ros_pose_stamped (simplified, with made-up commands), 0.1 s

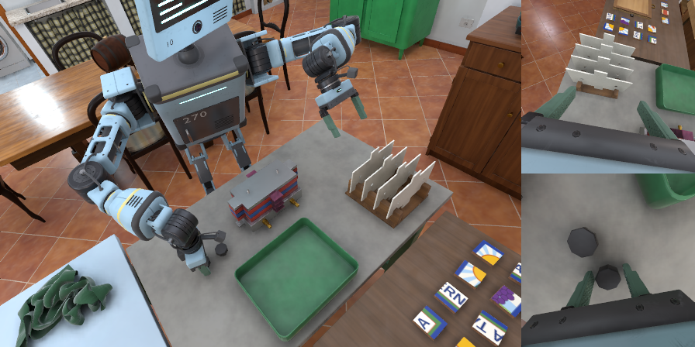R 606 -204 19, 0 1 -100, 100 -7 0, 52. L 504 362 232, 63 16 -76, 25 -97 1, 110. Base. Camera 1068 -92 810, -66 17 -73, 39 91 -14
right_pose: {position: {x: 0.6061, y: -0.2037, z: 0.0189}, orientation: {x: -0.732, y: -0.681, z: -0.003, w: 0.002}}
right_gripper: {position: 0.0516}
left_pose: {position: {x: 0.5039, y: 0.3617, z: 0.2317}, orientation: {x: -0.931, y: -0.119, z: -0.344, w: 0.041}}
left_gripper: {position: 0.1100}
base: {forward: 0.0000, left: 0.0000, turn_left: 0.000}

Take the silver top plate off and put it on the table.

right_pose: {position: {x: 0.6061, y: -0.2037, z: 0.0209}, orientation: {x: -0.732, y: -0.681, z: -0.003, w: 0.002}}
left_pose: {position: {x: 0.5037, y: 0.3617, z: 0.2317}, orientation: {x: -0.930, y: -0.119, z: -0.344, w: 0.041}}
base: {forward: -0.0001, left: 0.0000, turn_left: 0.000}
